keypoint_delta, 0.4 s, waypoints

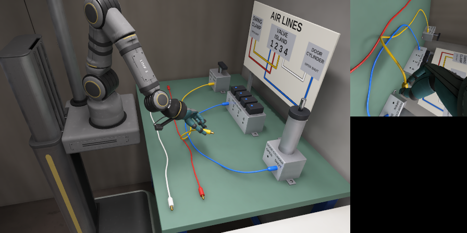R 105 542 684, 69 61 -38, 39 12 91, 3, tips 14 27 105, 13 48 106, 6 37 53. Base. Camera 655, 0 58 82, 100 0 0

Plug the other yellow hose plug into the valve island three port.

R511518565523503556508503551t501511497i501490497m500501499
